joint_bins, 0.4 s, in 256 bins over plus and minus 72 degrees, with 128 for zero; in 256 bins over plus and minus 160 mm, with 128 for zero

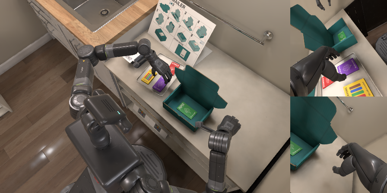R joints 45 39 -16 124 43 -95 25, 500 -226 955, 17 4 -98, 96 22 18, 40, tips 15 19 124, 21 75 126, 3 74 125, -13 75 121, -28 77 109. L joints 76 58 -70 97 104 -65 -42, 486 216 867, 0 0 -100, -25 97 0, 70, tips 15 -5 124, 21 -89 126, 4 -90 125, -13 -90 122, -27 -91 109. Torso joints 227. Base. Camera 65 -318 1979, 22 40 -89, 78 -63 -9

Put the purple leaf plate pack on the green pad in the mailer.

128 128 128 128 128 128 128 108 128 128 128 128 128 128 128 128 128 128 128 128 128 128 128 122 126 125 122 128 134 118 186 128 128 128 128 128 128 128 128 128 128 128 128 128 128 128 128 128 128 128
